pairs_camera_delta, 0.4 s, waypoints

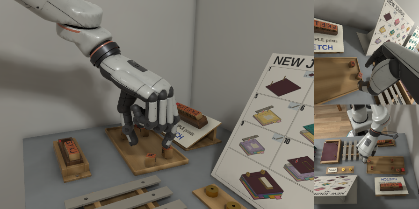R -17 77 547, 3 97 25, 97 4 -24, 33, tips 21 29 176, 22 104 178, 8 62 105, -14 58 94, -31 56 84. Base. Camera 295, 2 -96 -27

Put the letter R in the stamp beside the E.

position x=+3 y=+27 z=+8 rotation rx=-0.1 ry=-0.8 rz=-0.2 grip=-8 thumb thumb_x=+0 thumb_y=+6 thumb_z=+0 index index_x=+0 index_y=-9 index_z=+0 middle middle_x=+0 middle_y=+0 middle_z=+0 ring ring_x=+0 ring_y=+0 ring_z=-1 little little_x=+1 little_y=+0 little_z=-1 | base forward=+0 left=+0 turn_left=+0.0
